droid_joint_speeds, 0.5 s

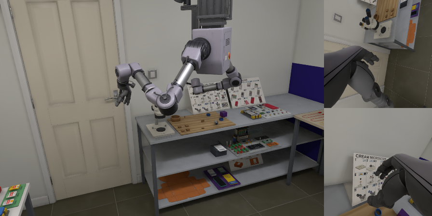R joints -30 27 109 -41 -83 120, 279 -547 1062, 28 -43 -86, -10 -90 41, 54, tips 15 12 124, 24 81 125, 5 81 125, -11 40 66, -27 38 59. L joints 8 49 127 68 -90 -59, 451 359 1212, 34 25 -91, -12 97 22, 96, tips 15 12 123, 26 -106 124, 5 -106 125, -16 -106 122, -40 -102 103. Torso joints 762. Base. Camera -341 1468 1639, 41 -85 -33, -91 -42 -5

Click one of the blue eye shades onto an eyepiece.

[-0.17, 0.34, -0.65, 0.64, 0.84, 0.00, 0.44, 0.000, 0.000, 0.000, 0.000, 0.000, 0.000, 0.000, 0.000, 0.000, 0.000, 0.000, 0.000, 0.000, 0.000, 0.000, 0.00, 0.00, 0.00, 0.00, 0.00, 0.00, 0.00, 0.000, 0.000, 0.000, 0.000, 0.000, 0.000, 0.000, 0.000, 0.000, 0.000, 0.000, 0.000, 0.000, 0.000, 0.000, 0.000, 0.000, 0.000, 0.000]
